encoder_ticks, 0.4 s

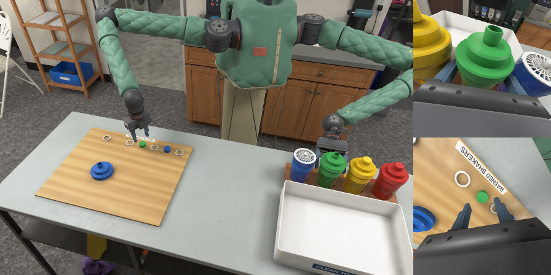R joints 66 110 -86 126 -94 70 -13, 398 -667 71, 0 0 -100, -50 87 0, 52. L joints 87 48 -112 124 -5 -51 -81, 764 77 117, 85 -40 -34, -42 -91 0, 92. Torso joints 740. Base. Camera 1441 -554 987, -73 14 -67, 18 98 1
2799,3303,1072,3480,975,2845,1895,52,3040,2589,777,3461,1989,1462,1123,92,740,0,0,2048

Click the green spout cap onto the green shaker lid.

2792,3297,1063,3476,967,2831,1899,52,3040,2591,777,3462,1989,1463,1123,92,740,0,0,2048
